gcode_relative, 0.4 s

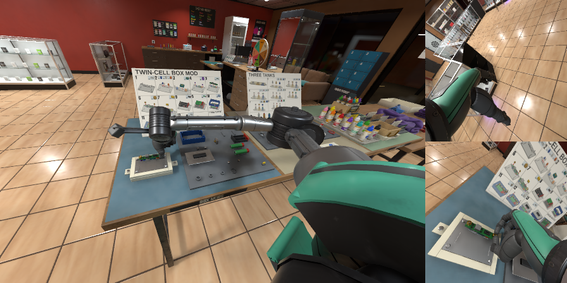R 535 -196 37, 5 0 -100, 91 -42 5, 0, tips 16 35 107, 19 54 108, 7 45 63, -10 42 56, -22 42 51. L 477 359 298, 0 0 -100, -85 -53 0, 96, tips 15 12 123, 21 -106 124, 4 -106 125, -13 -107 122, -28 -104 102. Base. Head -40 30. Camera 130 -59 399, 59 -56 -59, -64 -76 9

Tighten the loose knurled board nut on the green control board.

T1 G91 G1 X0.0 Y0.0 Z0.0 A0.0 B0.0 C0.0 S5.1
T1 M100 (thumb) 0.0 -9.8 3.6
T1 M100 (index) -0.9 9.4 4.2
